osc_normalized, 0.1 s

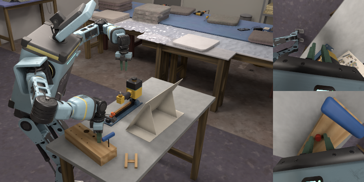R 372 -318 74, 0 0 -100, 13 -99 0, 34. L 419 302 208, 0 0 -100, 100 -8 0, 20. Base. Camera 675 -1519 1042, -8 87 -48, 99 10 2

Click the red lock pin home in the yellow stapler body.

[0.000, 0.000, 0.000, 0.000, 0.000, -0.014, 0.78, 0.000, 0.000, 0.000, 0.000, 0.000, 0.000, 0.64, 0.000, 0.000, 0.000]
